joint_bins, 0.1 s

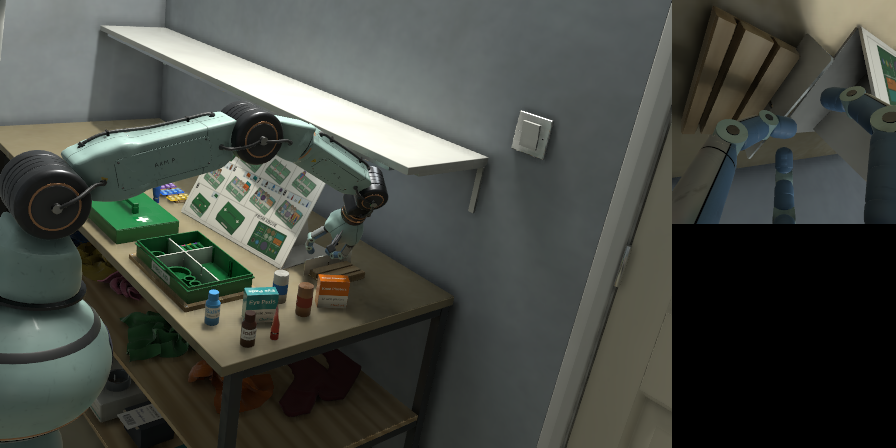R joints 4 64 49 36 61 -114, 681 85 61, 9 50 -86, -7 86 50, 44, tips 0 3 138, 37 22 147, -37 22 147. Torso joints 286. Base. Camera -380 -1092 779, 62 69 -38, 77 -63 14

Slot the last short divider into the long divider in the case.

127 128 129 126 127 130 76 128 128 128 128 128 128 128 128 128 128 128 128 128
